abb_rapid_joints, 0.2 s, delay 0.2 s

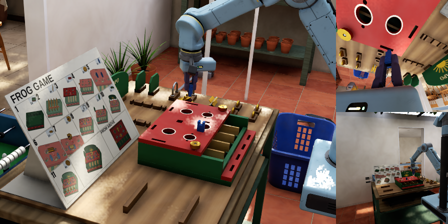R joints -17 30 -15 94 -9 67 36, 580 64 158, 0 0 -100, 82 58 0, 11. Torso joints 533. Camera 147 1438 730, 31 -85 -42, -93 -36 5
MoveAbsJ [-17.2,30.2,-14.8,94.1,-9.3,66.9,36.0], vmax, fine, tool0;
g_MoveTo 11.2;
Set_torso [532.6];

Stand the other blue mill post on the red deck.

MoveAbsJ [-19.1,24.8,-7.3,102.8,-12.6,61.8,19.6], vmax, fine, tool0;
g_MoveTo 0.0;
